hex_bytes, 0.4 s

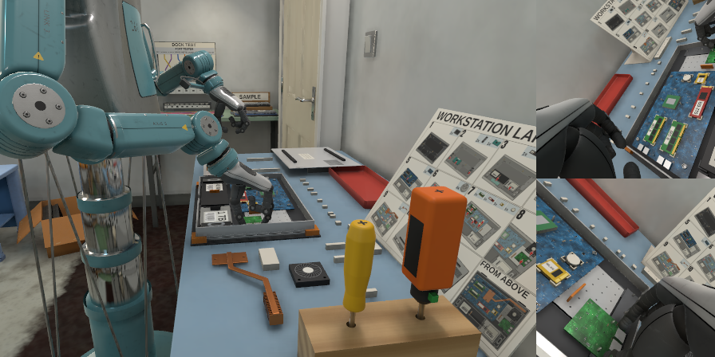R -29 318 707, 0 100 0, 99 0 15, 18, tips 16 23 125, 16 70 126, 6 43 64. L -104 194 1042, 0 100 0, -96 0 27, 11, tips 18 -28 106, 17 -65 107, 6 -44 74. Base. Camera 348, 0 30 95, 100 0 0

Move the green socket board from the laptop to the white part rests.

80A8076FD800800800F5F80080080080080080080080D7F9800800800800800800E07800800800800800800800800800800800800
